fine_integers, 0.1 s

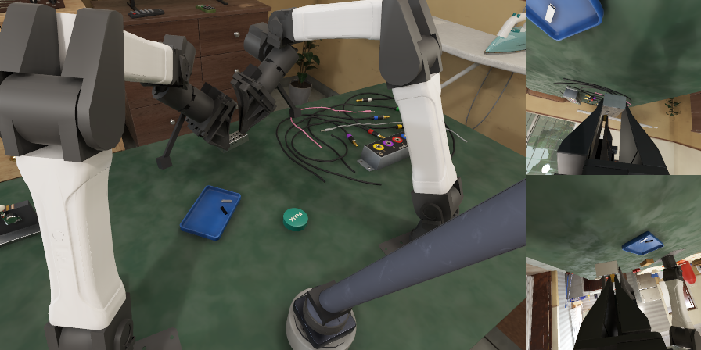R 424 -45 907, -19 74 -64, -98 -22 4, 5. L 417 12 886, 11 -72 -69, 98 20 -6, 29. Camera -145 192 1307, 67 -35 -66, -42 -91 5
42382,-4528,90697,-19072,15645,9337,472,41707,1223,88560,15247,19191,-7241,2946

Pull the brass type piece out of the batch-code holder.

42359,-4505,90728,-19062,15636,9362,0,41693,1251,88601,15277,19188,-7235,1946
